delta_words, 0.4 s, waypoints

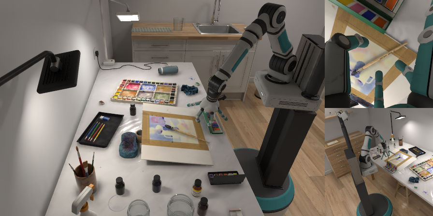R 263 754 1067, -7 97 22, -38 18 -91, 72, tips 0 -43 146, 110 -36 131, 26 36 146, -26 36 146, -113 -37 129. Base. Camera 891, 2 55 84, 100 -3 0

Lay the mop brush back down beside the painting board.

R right 9 up 10 away 3 tipaway 0 open 2t500499500i503499497m500500501r500501501l500500500 B500500500
